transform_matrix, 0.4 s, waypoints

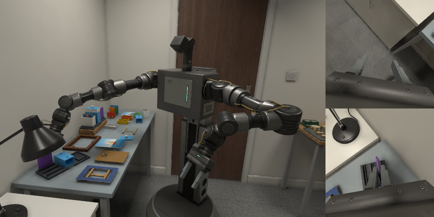R 814 -323 856, 56 13 -82, 23 -97 0, 8. L 490 376 885, 55 -15 -82, -26 -96 0, 67. Base. Camera 1102 795 1397, -70 -66 -28, -69 72 3
right matrix: 0.798 0.229 0.558 0.814 0.187 -0.973 0.132 -0.323 0.573 -0.001 -0.820 0.856; gripper: 0.008
left matrix: 0.790 -0.265 0.553 0.490 -0.217 -0.964 -0.153 0.376 0.573 0.001 -0.819 0.885; gripper: 0.067
base: 0.000 0.000 0.000

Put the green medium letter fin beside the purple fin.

right matrix: 0.798 0.229 0.558 0.800 0.187 -0.973 0.132 -0.326 0.573 -0.001 -0.819 0.894; gripper: 0.009
left matrix: 0.790 -0.265 0.553 0.490 -0.216 -0.964 -0.153 0.376 0.574 0.001 -0.819 0.885
